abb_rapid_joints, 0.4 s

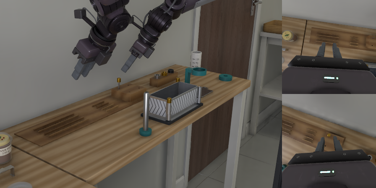R joints 43 27 -80 86 -26 -44 -98, 529 -1 118, 50 24 -83, 43 -90 0, 30. L joints 53 79 -96 120 -16 -41 -77, 444 307 184, 57 3 -82, 5 -100 0, 24. Torso joints 916. Base. Camera -309 1037 503, 56 -75 -34, -80 -60 2
T_ROB_R: MoveAbsJ [43.3,26.9,-79.5,85.8,-26.2,-43.9,-97.9], vmax, fine, tool0;
T_ROB_R: g_MoveTo 29.5;
T_ROB_L: MoveAbsJ [52.7,79.0,-95.7,119.5,-16.1,-40.9,-76.6], vmax, fine, tool0;
T_ROB_L: g_MoveTo 24.3;
Set_torso [915.9];
Set_base [0.0,0.0,0.0];

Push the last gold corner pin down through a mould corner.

T_ROB_R: MoveAbsJ [44.4,22.6,-80.1,78.7,-25.4,-41.2,-99.6], vmax, fine, tool0;
T_ROB_L: MoveAbsJ [52.7,79.0,-95.7,119.6,-16.0,-41.0,-76.6], vmax, fine, tool0;
Set_base [-0.1,0.1,0.0];
